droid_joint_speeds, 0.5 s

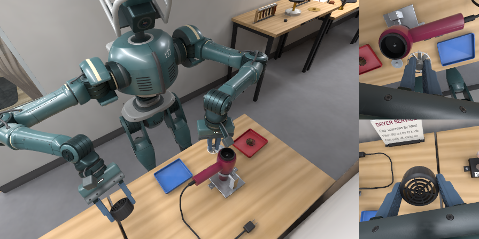R joints 87 85 -83 125 -111 59 -142, 472 -340 238, 64 10 -76, 14 -99 -2, 59. L joints 92 15 -82 87 -88 98 42, 460 12 229, -1 0 -100, -51 -86 1, 13. Torso joints 425. Base. Camera 765 -289 812, -60 35 -72, 56 82 -7

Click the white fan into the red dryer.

[0.00, 0.00, 0.00, 0.00, 0.00, 0.00, 0.00, 0.56, -0.01, 0.16, -0.02, -0.10, -0.03, -0.02, 0.03, 1.00, 0.000, 0.000, 0.000, 0.000]
